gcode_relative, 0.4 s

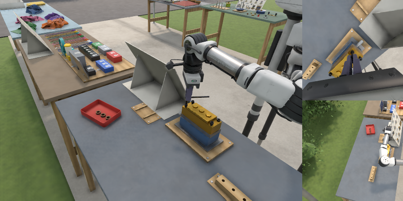R 594 -245 175, 0 0 -100, -57 -82 0, 5. Base. Camera 1115 219 639, -48 -66 -58, -81 58 0

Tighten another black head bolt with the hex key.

G91 G1 X1.1 Y-0.7 Z-2.7 A0.0 B0.0 C0.0 S0.0
